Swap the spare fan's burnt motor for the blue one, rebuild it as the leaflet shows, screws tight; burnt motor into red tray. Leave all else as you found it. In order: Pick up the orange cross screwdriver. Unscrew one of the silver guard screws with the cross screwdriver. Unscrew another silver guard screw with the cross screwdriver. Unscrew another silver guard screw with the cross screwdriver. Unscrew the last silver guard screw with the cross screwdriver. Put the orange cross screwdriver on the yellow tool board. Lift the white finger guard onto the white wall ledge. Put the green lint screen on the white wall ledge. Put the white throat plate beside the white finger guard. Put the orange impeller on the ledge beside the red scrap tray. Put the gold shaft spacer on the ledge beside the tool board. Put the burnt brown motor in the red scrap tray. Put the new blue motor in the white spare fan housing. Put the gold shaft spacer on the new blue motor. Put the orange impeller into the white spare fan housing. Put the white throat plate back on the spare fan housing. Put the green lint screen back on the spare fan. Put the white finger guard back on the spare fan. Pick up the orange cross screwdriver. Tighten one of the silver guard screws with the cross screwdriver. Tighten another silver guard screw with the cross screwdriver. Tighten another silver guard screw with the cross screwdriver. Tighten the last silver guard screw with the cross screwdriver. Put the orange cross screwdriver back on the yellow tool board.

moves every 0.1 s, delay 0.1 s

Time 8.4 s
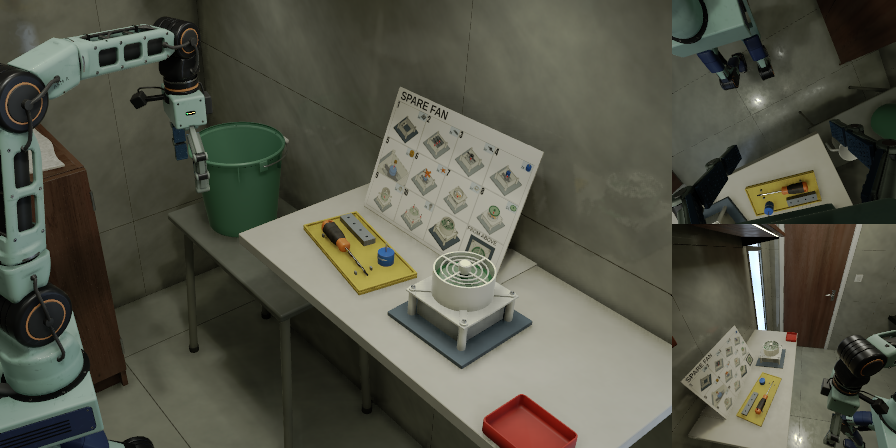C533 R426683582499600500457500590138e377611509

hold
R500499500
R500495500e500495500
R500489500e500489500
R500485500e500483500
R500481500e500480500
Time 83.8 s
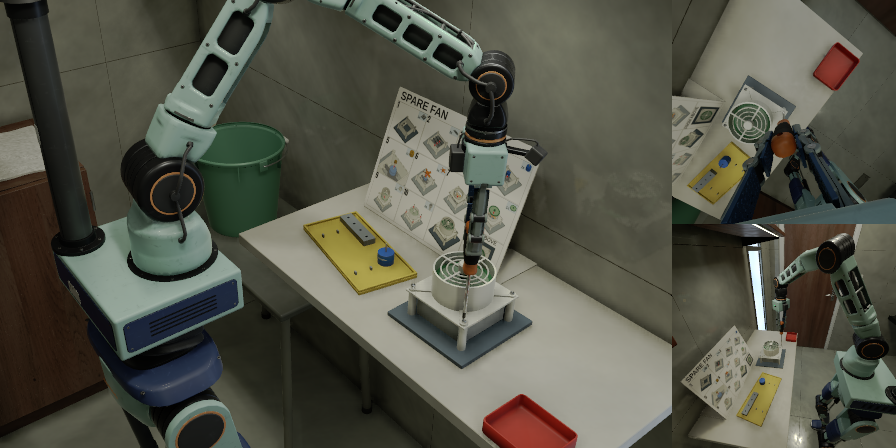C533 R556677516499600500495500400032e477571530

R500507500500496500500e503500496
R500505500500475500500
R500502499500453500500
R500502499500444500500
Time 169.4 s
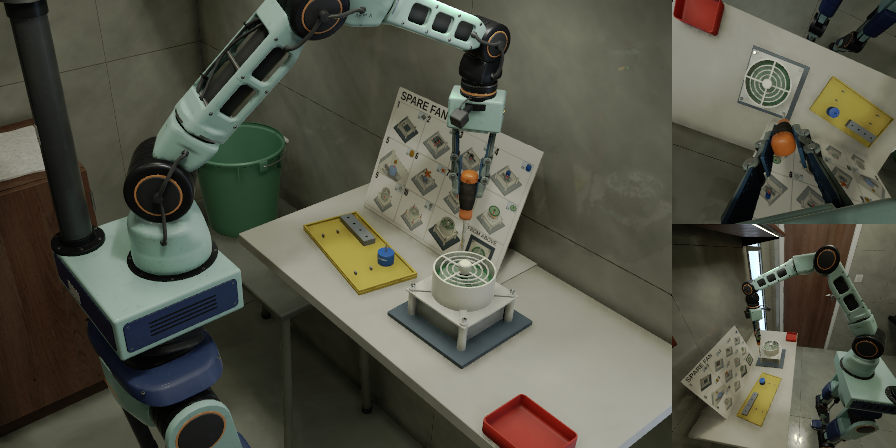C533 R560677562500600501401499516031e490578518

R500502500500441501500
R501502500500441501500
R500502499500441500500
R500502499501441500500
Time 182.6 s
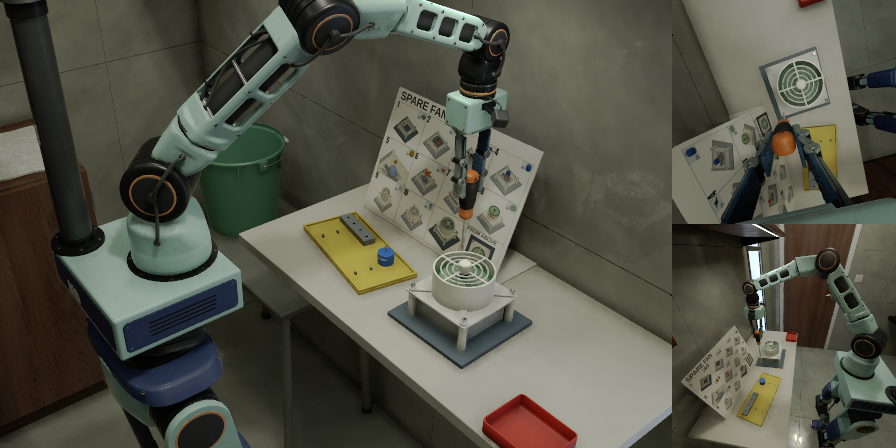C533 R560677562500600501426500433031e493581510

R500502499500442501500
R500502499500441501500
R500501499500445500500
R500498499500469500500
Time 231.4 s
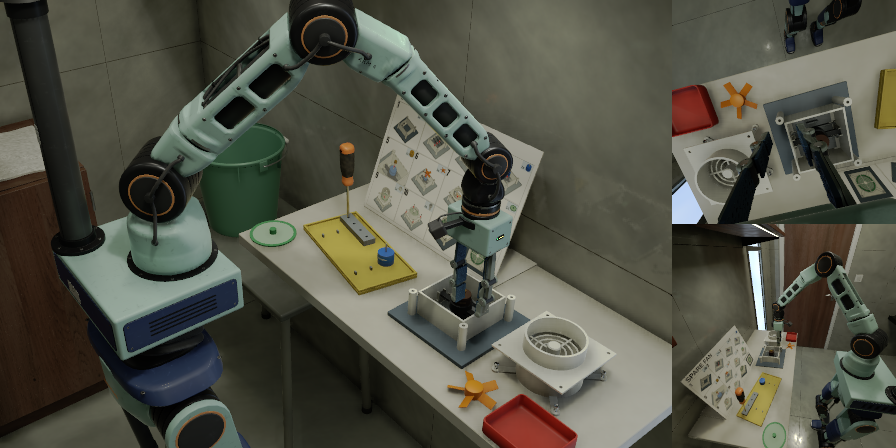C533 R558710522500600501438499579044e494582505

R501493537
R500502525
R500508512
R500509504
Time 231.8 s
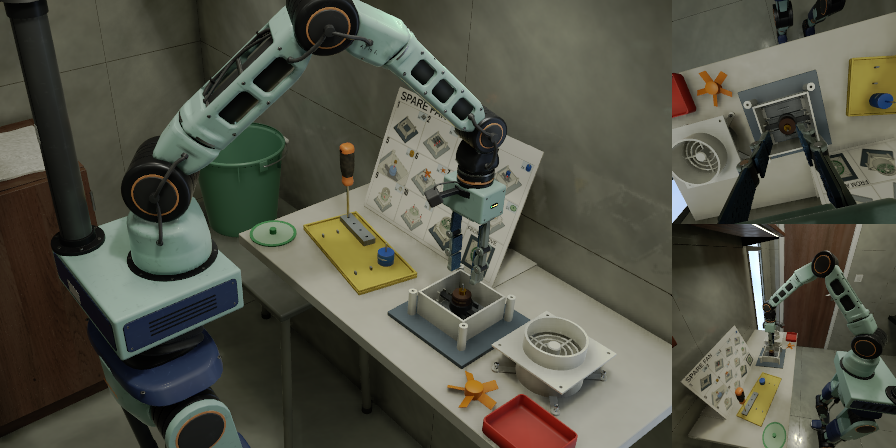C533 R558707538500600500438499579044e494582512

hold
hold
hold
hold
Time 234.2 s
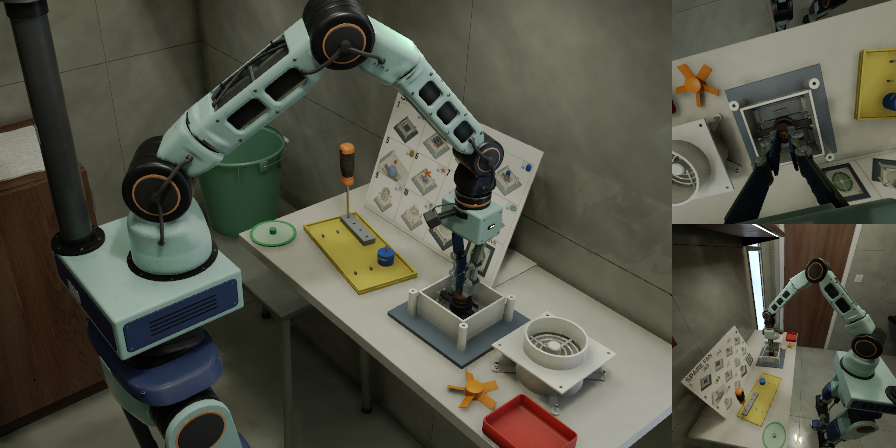C533 R558718539500600501438499578014e499587514

hold
hold
hold
R500487500
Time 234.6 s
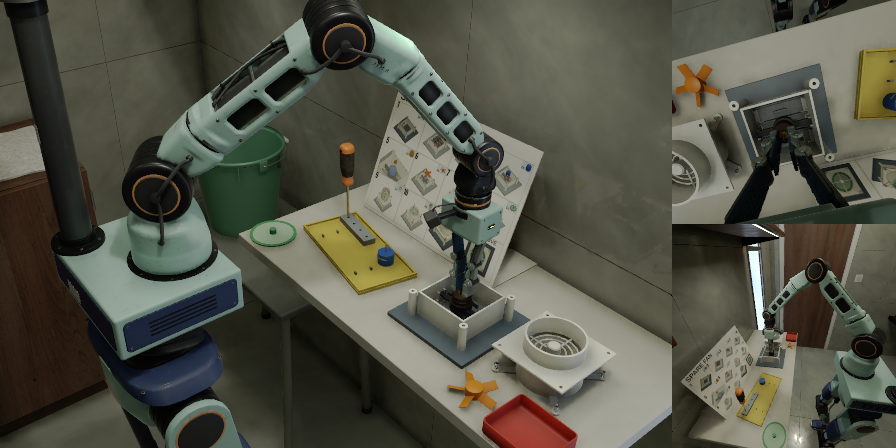C533 R558718539500600501438499578013e499587514

R500474501
R498472507
R497479516
R494496530
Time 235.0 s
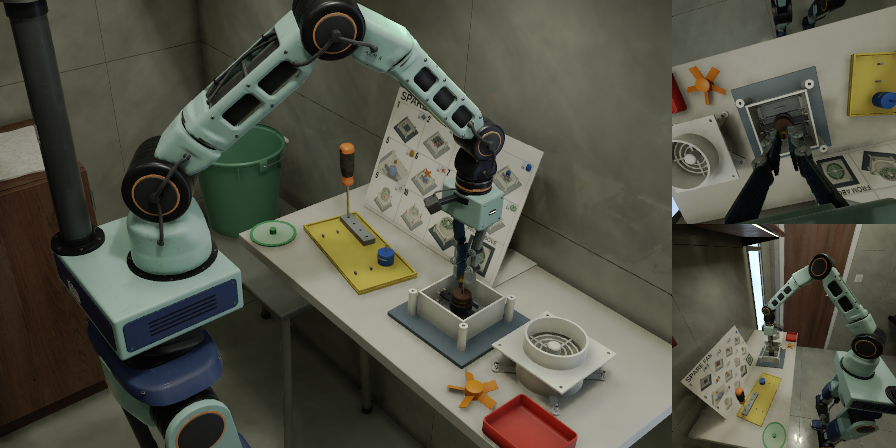C533 R558710540500600501438499578013e495583514

R491512541
R490520548
R490521549
R490524549
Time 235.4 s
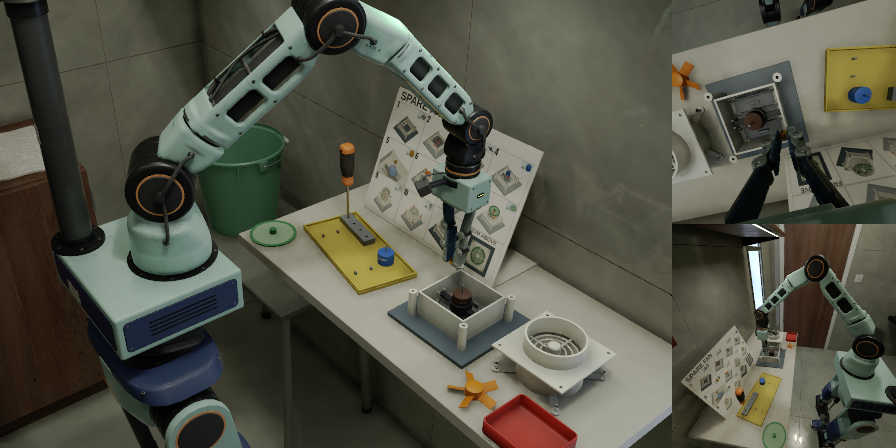C533 R555712556499600500438499578013e496585523

R490526546
R491528542
R492530536
R495528525
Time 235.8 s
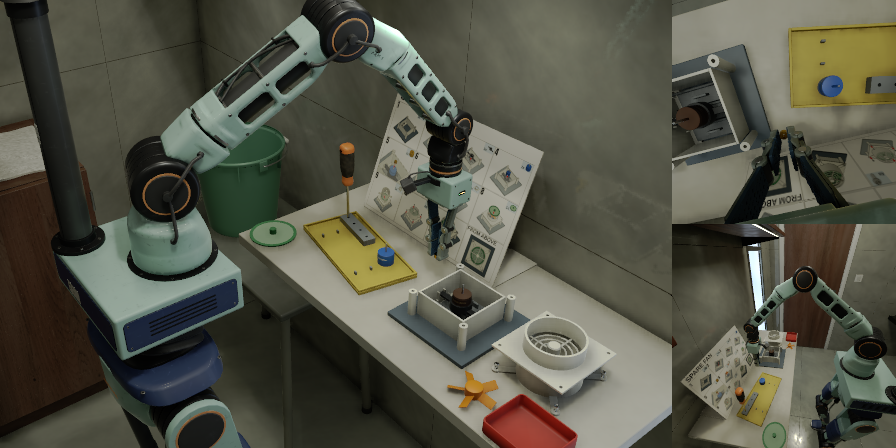C533 R550724576499600500438499578013e499594536

R498523512
R499516503
R500510500
R500505500
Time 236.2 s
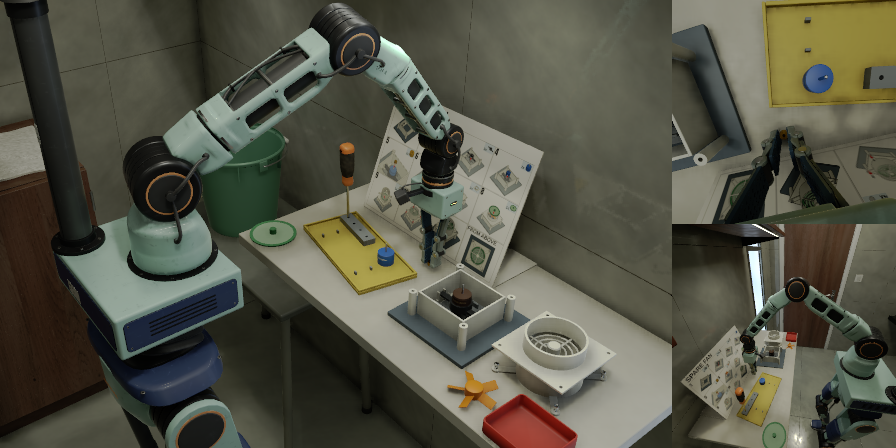C533 R548734584499600501438499578013e502601543

hold
hold
R500500500500501500537
hold
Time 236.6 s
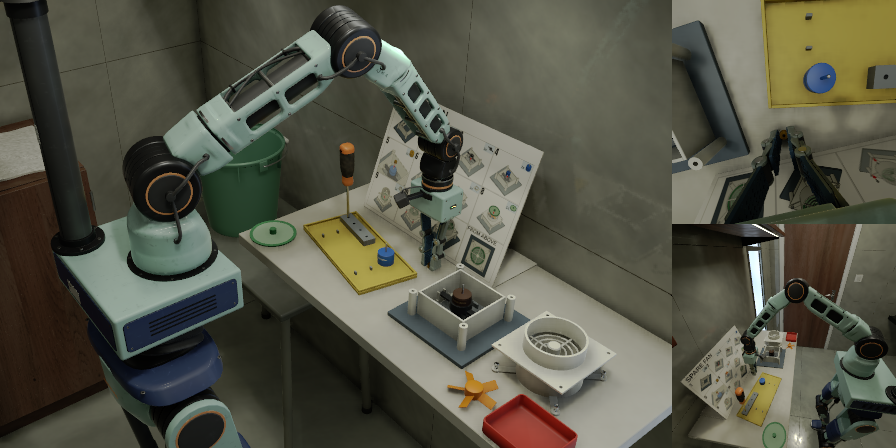C533 R548735584499600501438499578013e502602543

hold
hold
hold
hold
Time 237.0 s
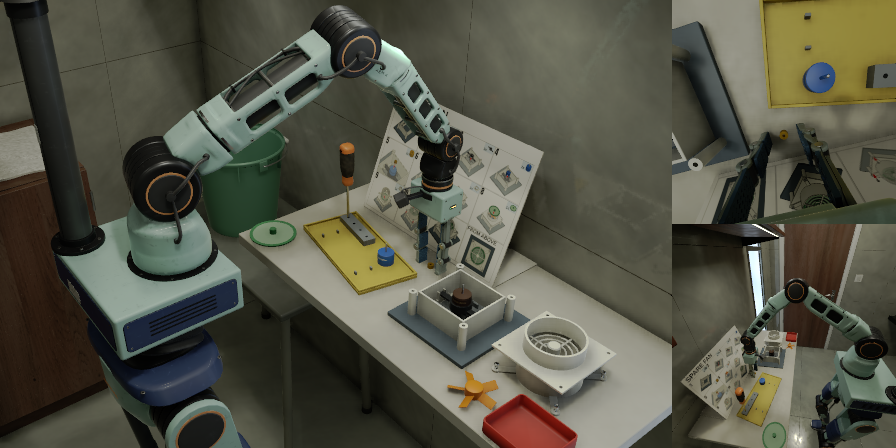C533 R548735584499600501438499579050e502602543

hold
hold
R500498500
R500486498
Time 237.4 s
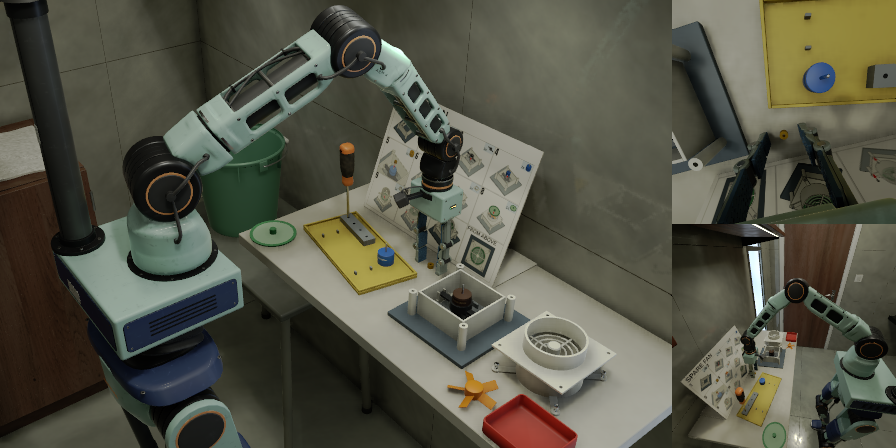C533 R548735584499600501438499579050e502602543

R501473494
R503465484e493478481
R505463473
R508467464
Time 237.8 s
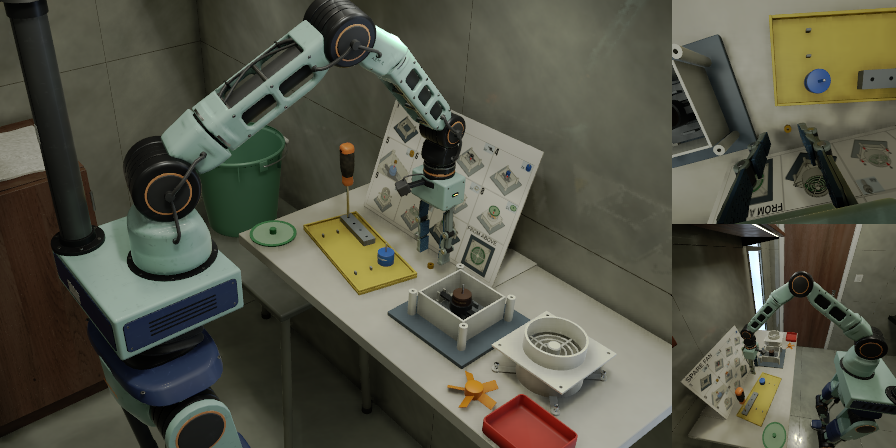C533 R549725580500600501438499579050e499595538

R509472460
R509478456
R510482454
R509484454
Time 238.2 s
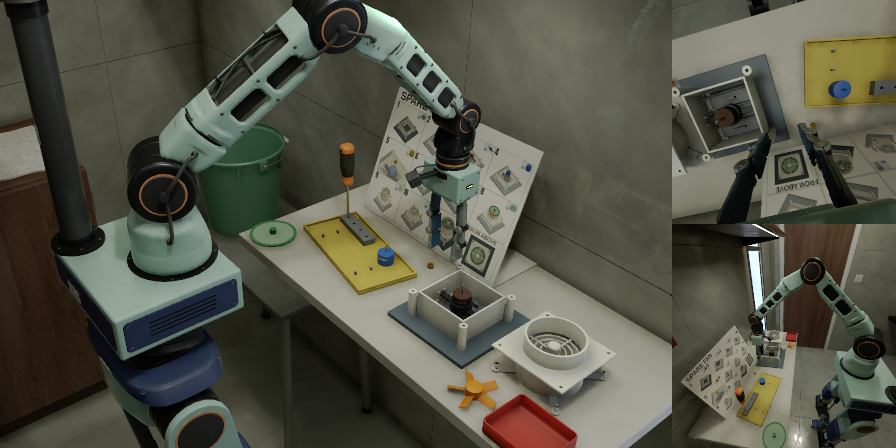C533 R553712563500600501438499579050e496586526

R509486455
R508492461
R506500470
R504507482
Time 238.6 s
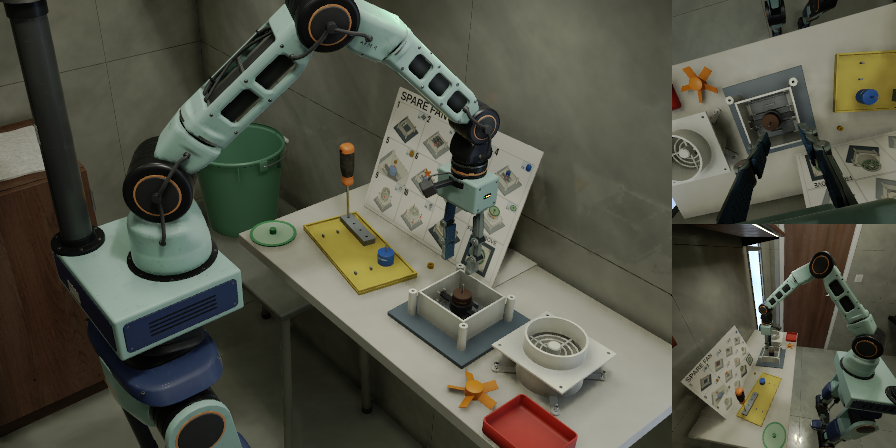C533 R557707544500600501438499579050e494582515

R502510492
hold
R500502500
hold
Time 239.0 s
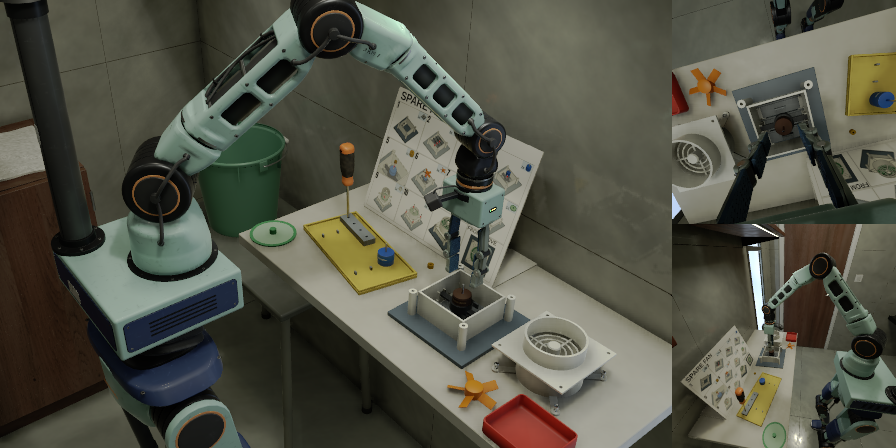C533 R558710539500600501438499579050e495583513

hold
hold
hold
hold
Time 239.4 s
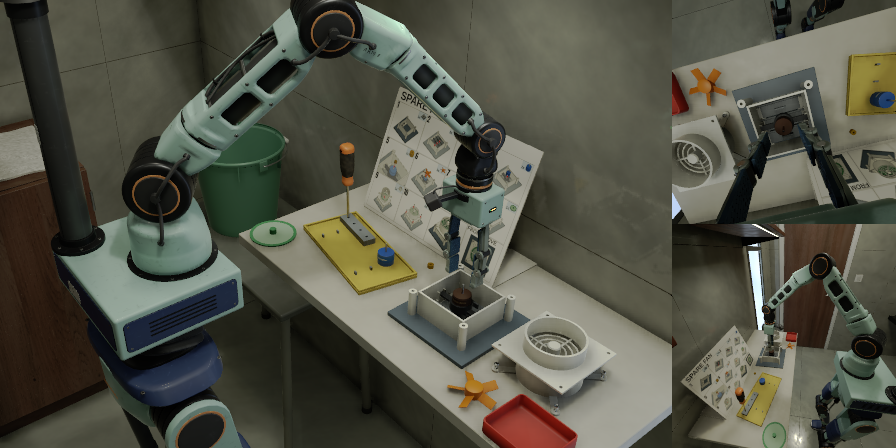C533 R558710539500600501438499579050e495583513

R501509500
R501519500500499500500
R501524500
R500523499
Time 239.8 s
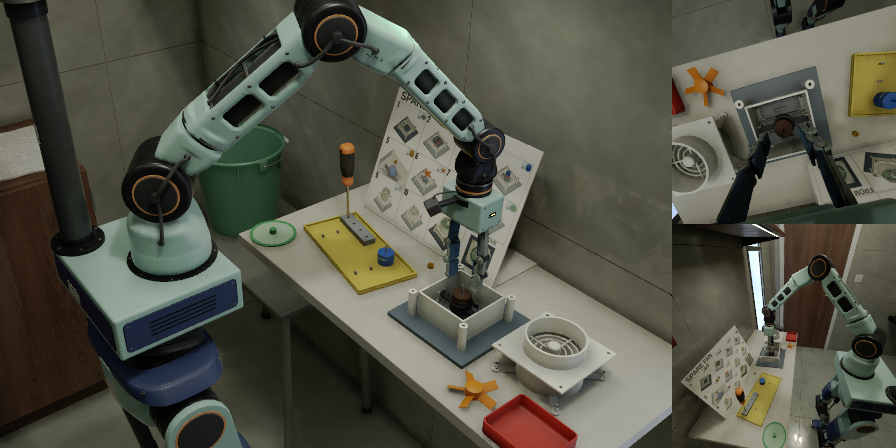C533 R558714539500600501438499578050e497585514

R500518499
R500512500
R500506501
hold
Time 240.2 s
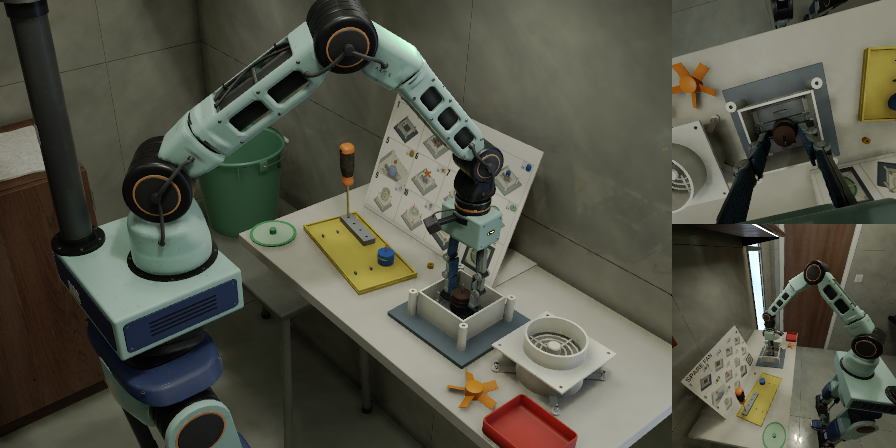C533 R558722539500600501438499578050e501589515

hold
hold
R500500500500500500460
R500500500500500500460
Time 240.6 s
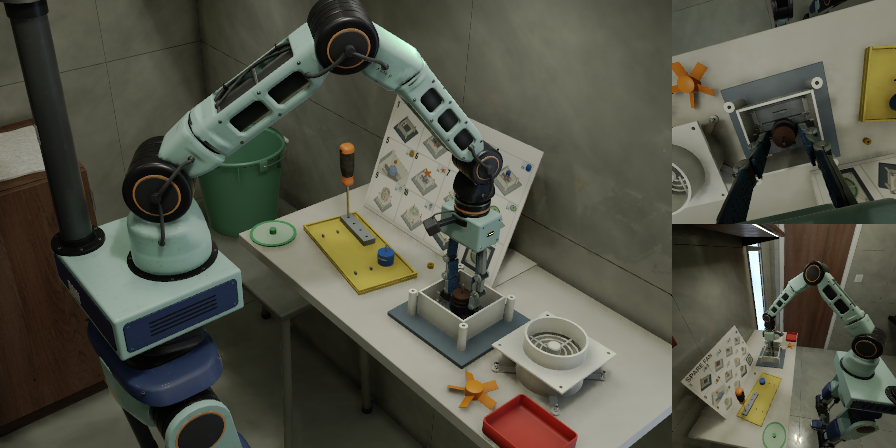C533 R558722539500600501438499578050e501590515

R500500500500500500460
R500500500500500500460
hold
hold
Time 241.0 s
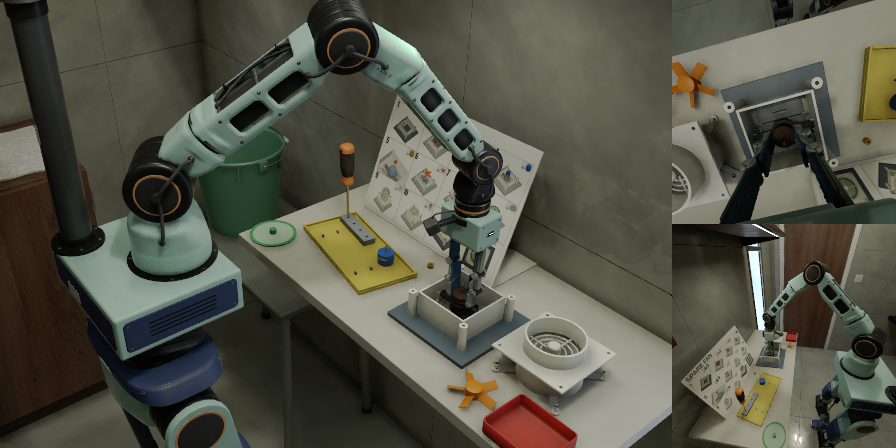C533 R558722539500600501438499578035e501590515

hold
hold
R500488500
R500476499
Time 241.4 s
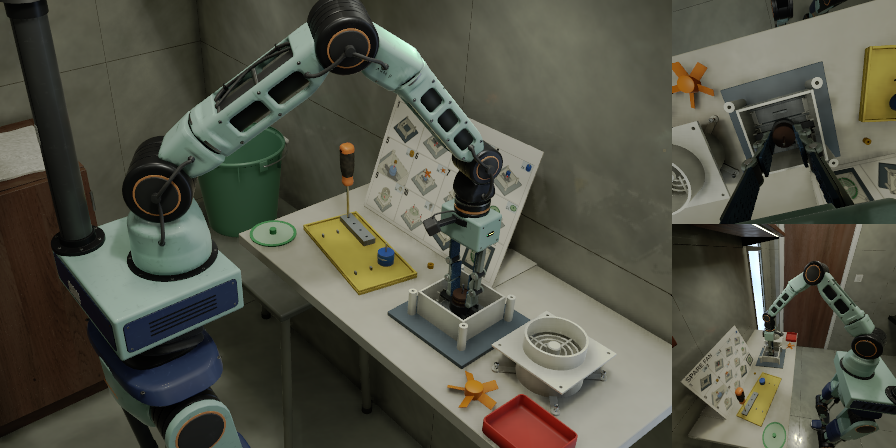C533 R558722539500600501438499578035e501590515

R501469495
R503471488
R507480474
R510492461
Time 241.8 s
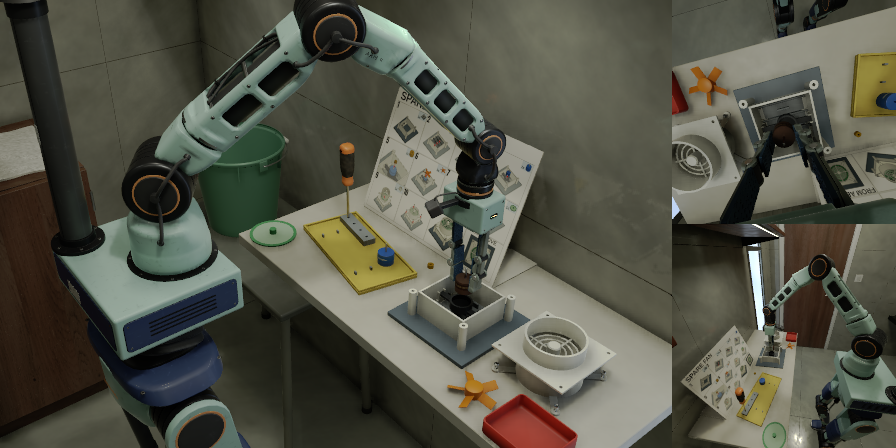C533 R559711536500600501438499578035e496583512

R511501452e503504474
R511505450e505507473
R512506450e505509475
R512506451e505510477
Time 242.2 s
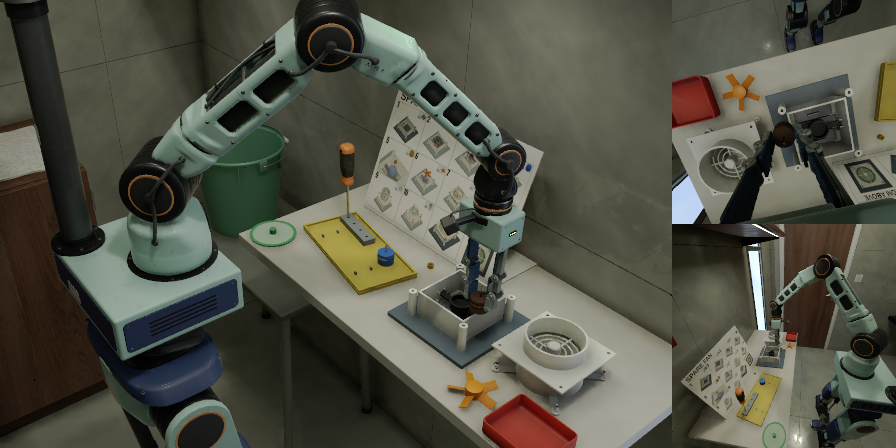C533 R564710517500600501437499578035e496585502

R511506451e505511477
R511506451e505511477
R511506451499501499500e505513477
R511506451
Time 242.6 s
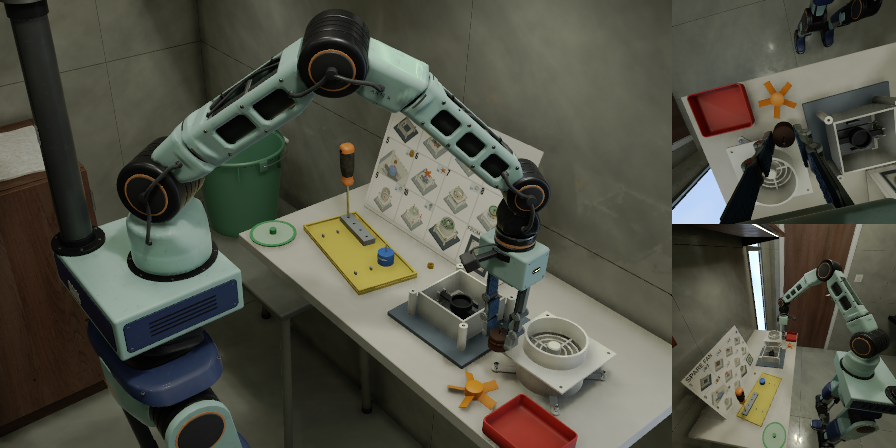C533 R569712495500600502437499578035e499589491

R511507451
R512508452
R510512458
R507515468
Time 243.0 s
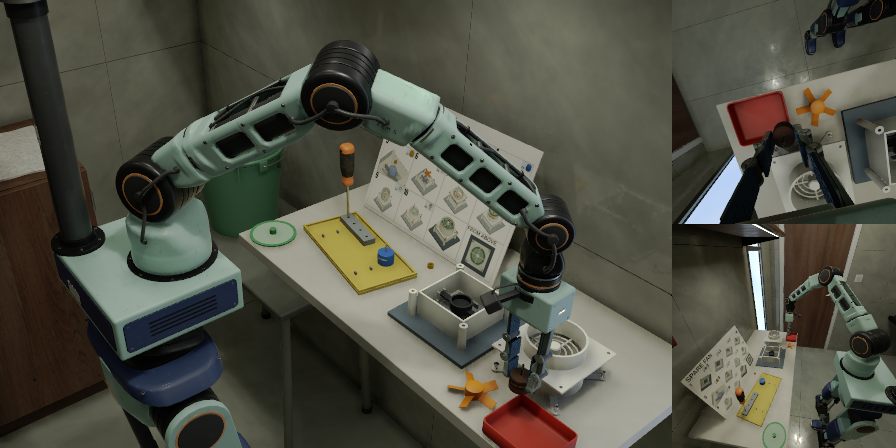C533 R574716474500600501438499579035e501597481

R504515482499500500500
R502512493
R501506498
hold
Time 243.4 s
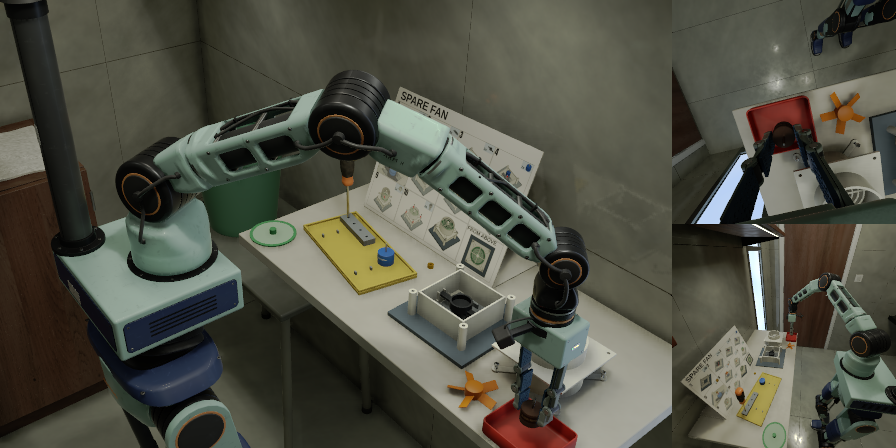C533 R576722464500600501438499579035e503604477

hold
hold
hold
hold
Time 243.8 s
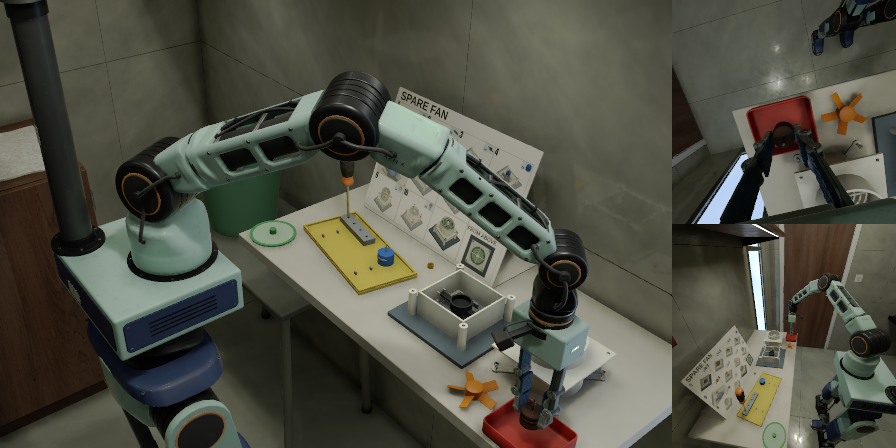C533 R576722464500600500438500579035e503604477

R500500500
hold
hold
hold
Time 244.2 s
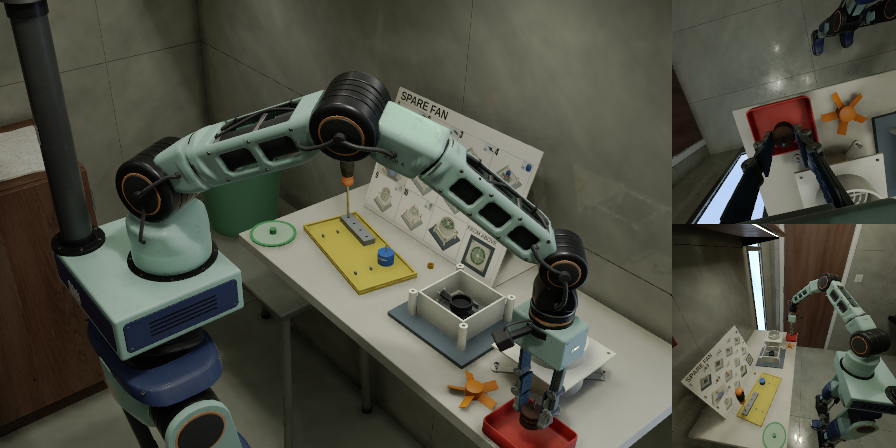C533 R577723464500600500438500579035e504604477

R499507499
R499515498
R500517498
R500515500
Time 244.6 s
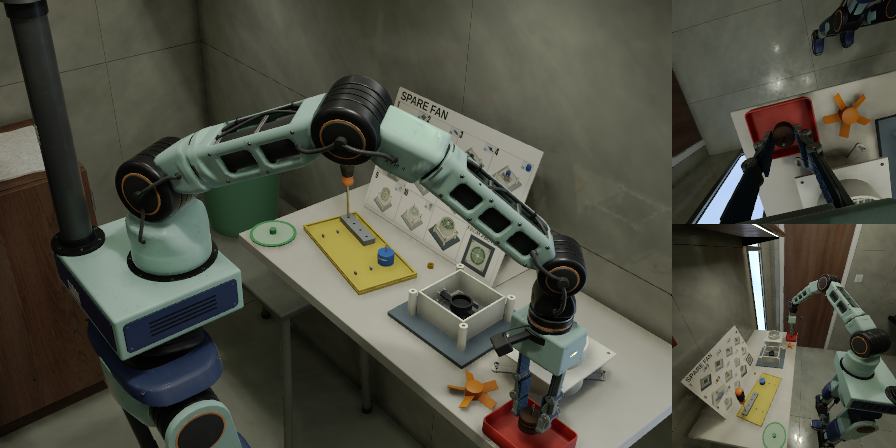C533 R576726464500600501438500579035e504606476

R500511501
R500507500
hold
R500500500
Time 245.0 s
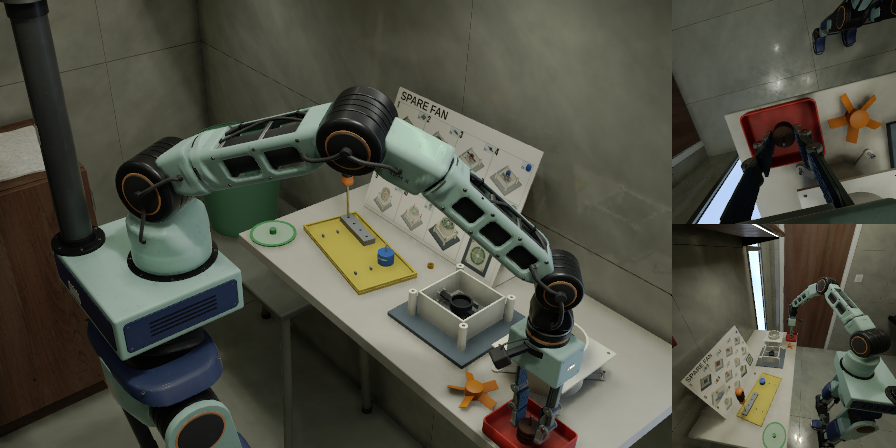C533 R576731464500600500438500579035e506609476

hold
hold
R500500500500500500515
hold
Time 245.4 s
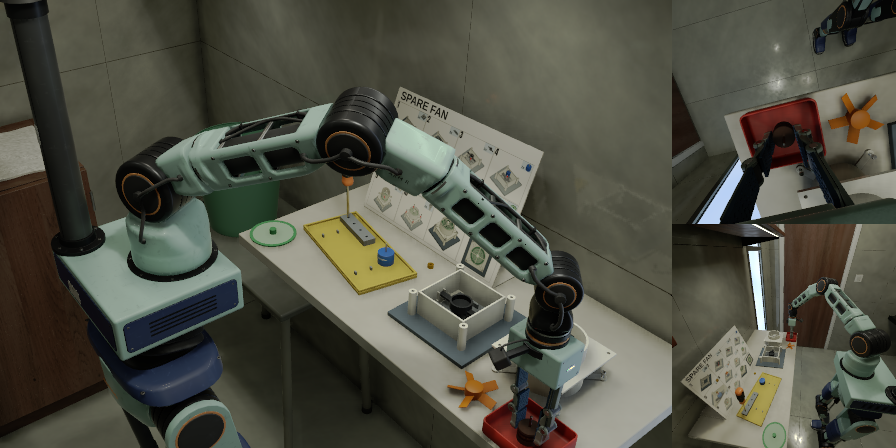C533 R576731464500600500438500579035e506609476

hold
hold
hold
hold
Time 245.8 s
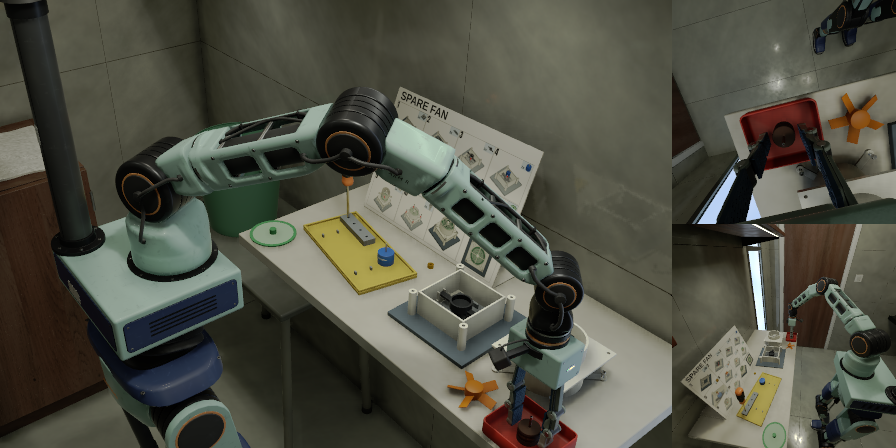C533 R576731464500600500438500579050e506609476

R500493500
R500481500
R499471502
R498467504
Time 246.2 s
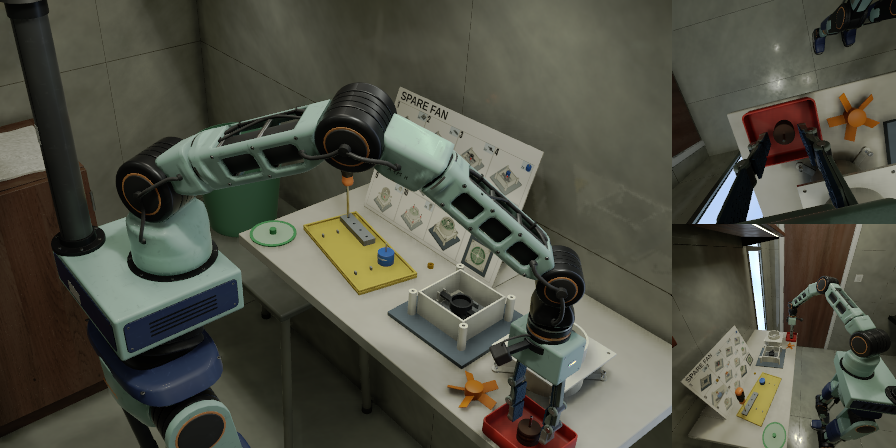C533 R576727464500600500438500579050e505607476

R494470515
R487478531
R482486543
R480492548
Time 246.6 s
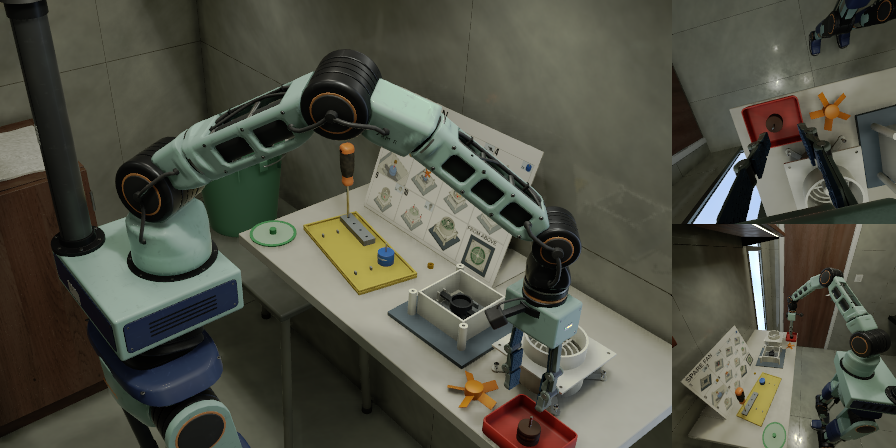C533 R573715471500600500438500578050e500596480

R479497550
R479499551
R479499550
R479500551e493487519
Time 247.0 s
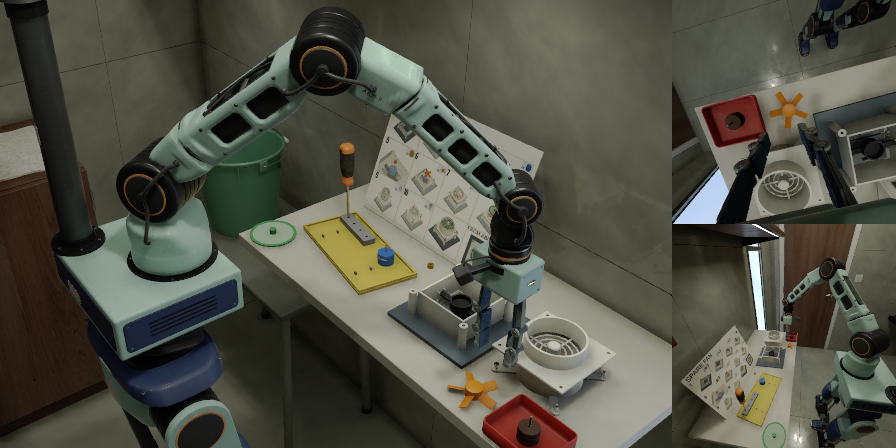C533 R564713492501600500438500579050e496586491

R479500551e493489519
R479499550e493490523
R479499551e494491525
R479499551e494492525
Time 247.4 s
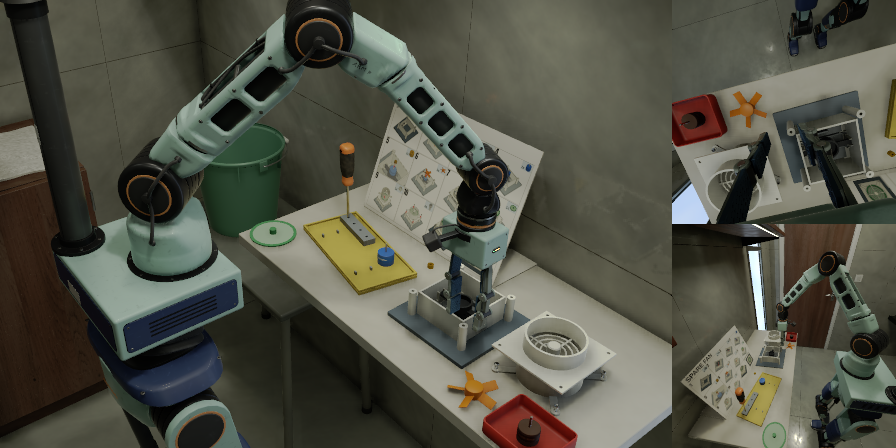C533 R554713515500600500438500579050e492581501

R479500550e494493525
R479499551
R479499551
R479499550
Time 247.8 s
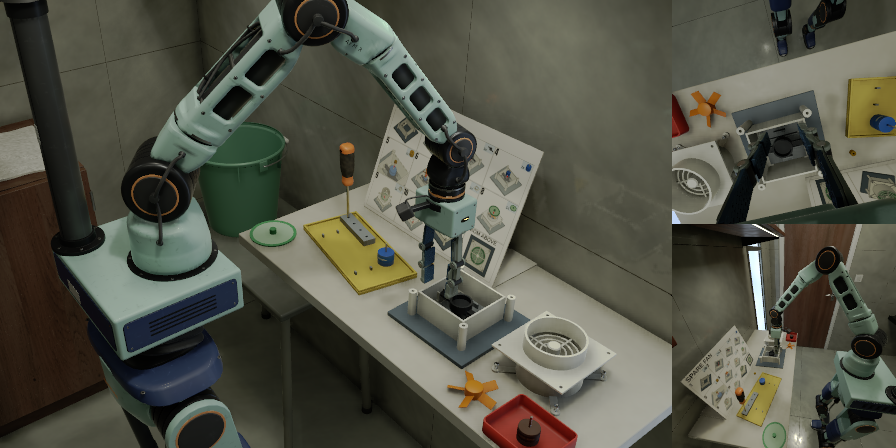C533 R545712537500600500438500579050e490578513

R479500550
R478500551
R478500551
R479500550
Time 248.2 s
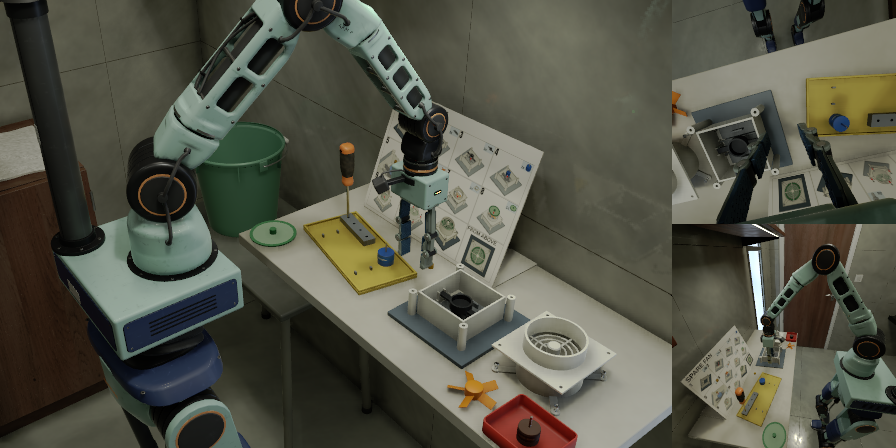C533 R535712559500600500438500579050e487577525

R480504547501500500500
R483509541
R487511531
R493512517
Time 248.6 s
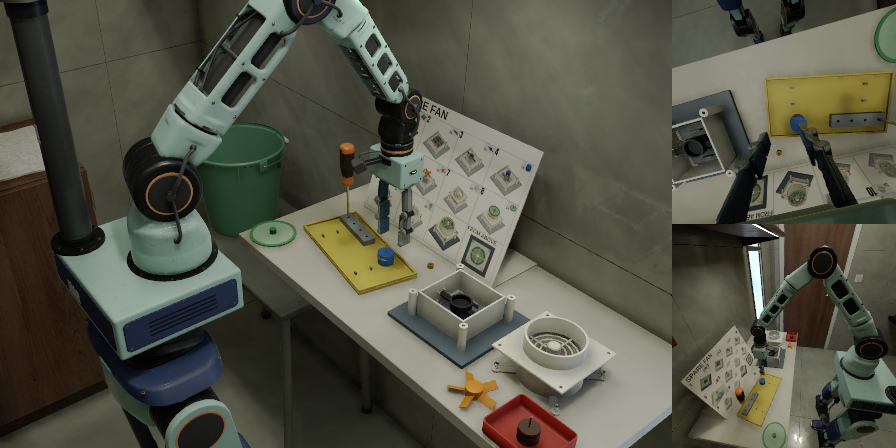C533 R526714580500600500438500579050e485579537

R498509506
hold
R500501501
hold
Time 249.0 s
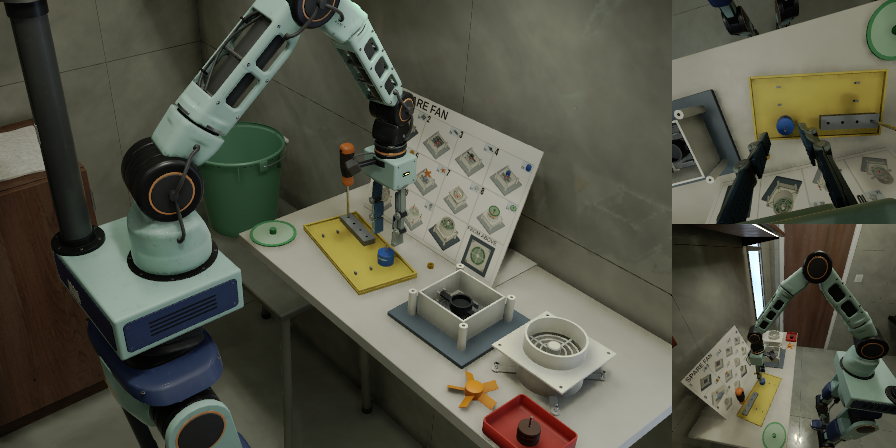C533 R524718585500600500438500579050e486581541

hold
hold
hold
hold
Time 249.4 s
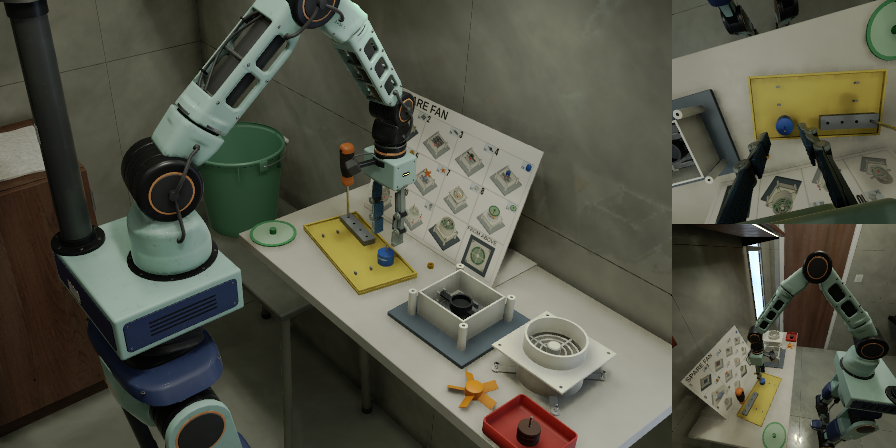C533 R524718585500600500438500579050e486581541

R499509500
R499519501
R499524501
R500522501
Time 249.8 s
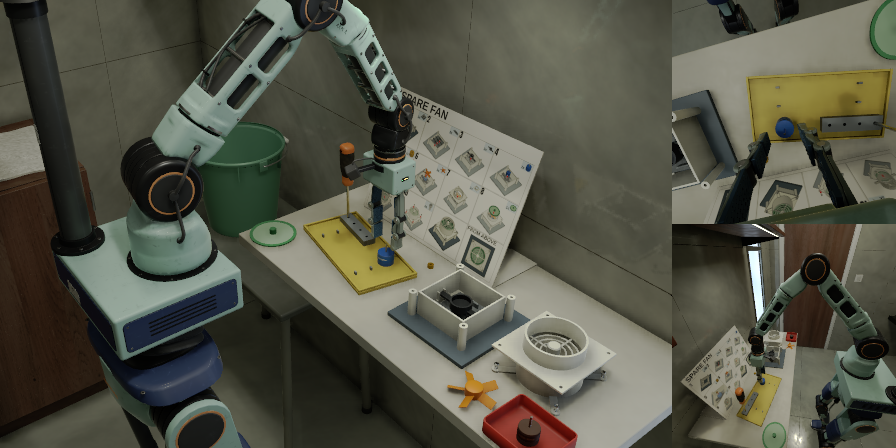C533 R524722585499600500438500579050e487584542

R500518500
R500512500
R500506500
hold
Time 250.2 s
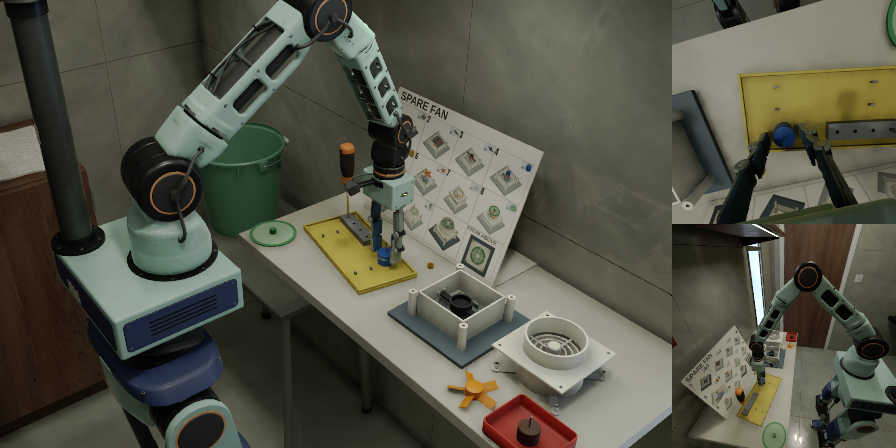C533 R524730585499600500438500579050e490588545

hold
hold
R500500500500500500460
R500500500500500500460
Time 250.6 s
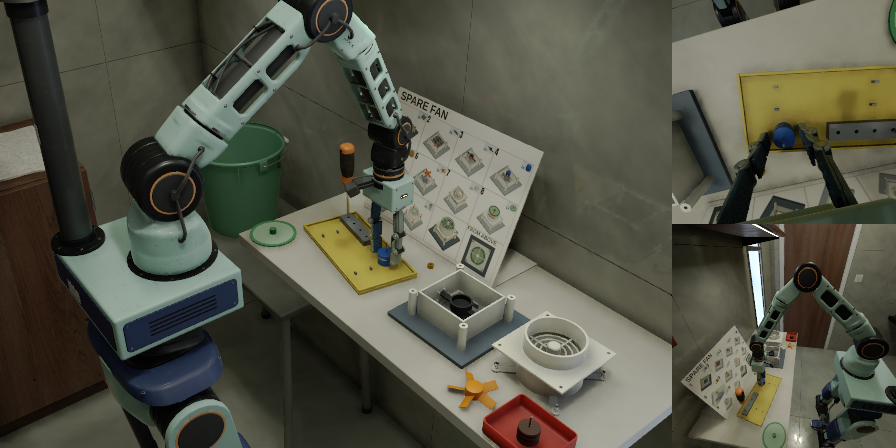C533 R524730585500600500438500579050e491589545

R500500500500500500460
R500500500500500500460
hold
hold
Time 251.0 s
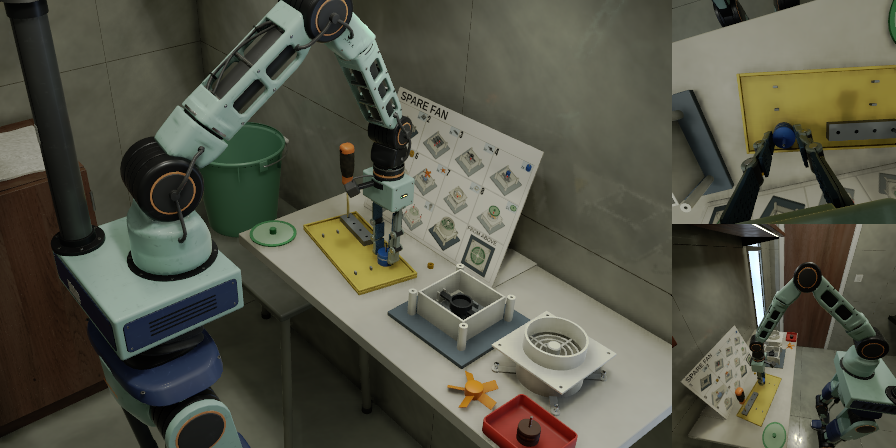C533 R524730585500600500438500579035e491589545

hold
hold
R502487497
R505474493
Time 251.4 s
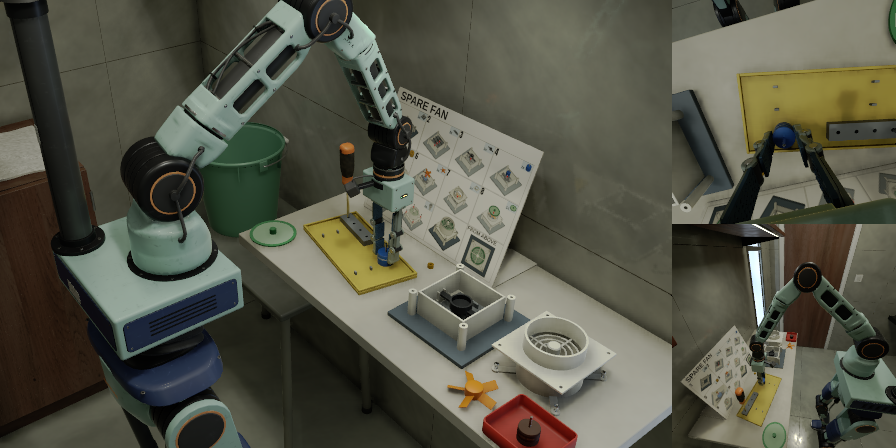C533 R524730585500600500438500579035e491589545

R513471482
R521477470
R528483463
R529485460
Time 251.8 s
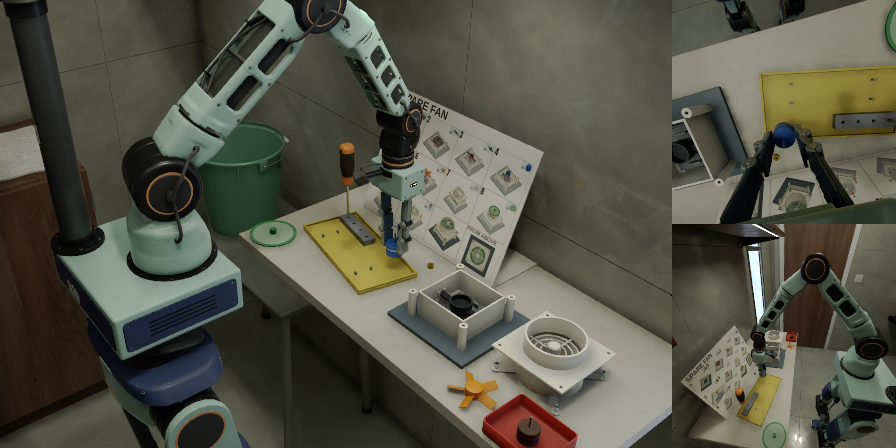C533 R529719577500600500438500579035e488582537

R529485460
R530485460500500500500e506498471
R529487460
R529489460
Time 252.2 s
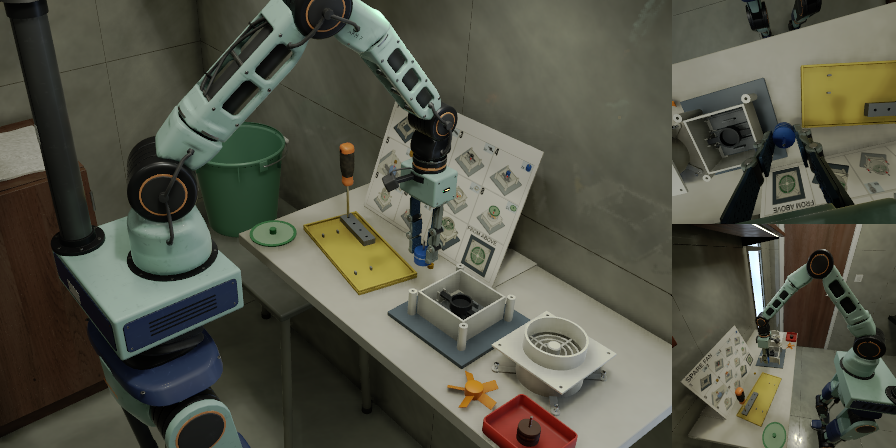C533 R543713560499600501438499578035e491580524

R528493461
R526499463
R520510473
R512519484
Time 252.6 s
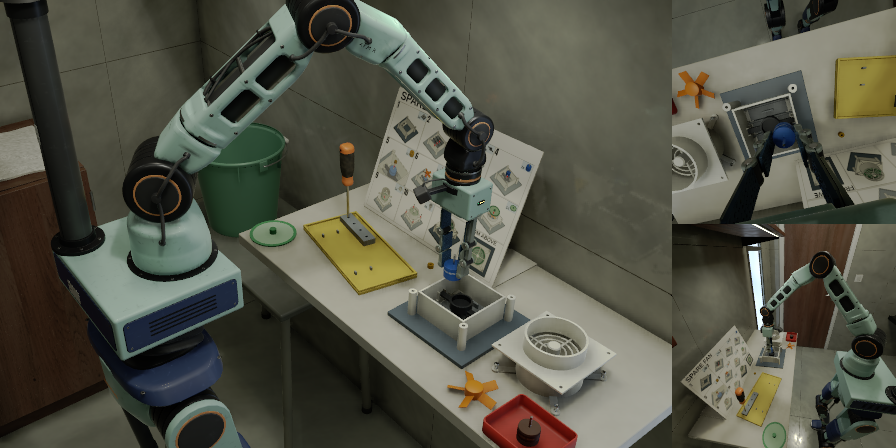C533 R555710543499600501438498578035e494582515

R505520494
R501514499
R500507500
R499502500
